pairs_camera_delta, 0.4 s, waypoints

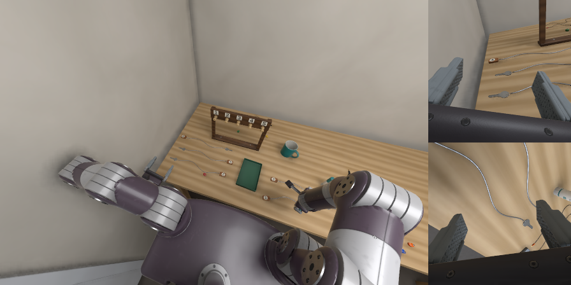R 437 284 704, 39 35 85, 59 -81 6, 94. L -284 117 800, 33 -71 63, 87 49 9, 94. Camera 1620, 0 -60 -80

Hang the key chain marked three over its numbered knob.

R: position x=+24 y=-16 z=+0 rotation rx=+13.4 ry=+4.4 rz=-0.9 | L: position x=+0 y=+0 z=+0 rotation rx=+0.0 ry=-0.1 rz=+0.0
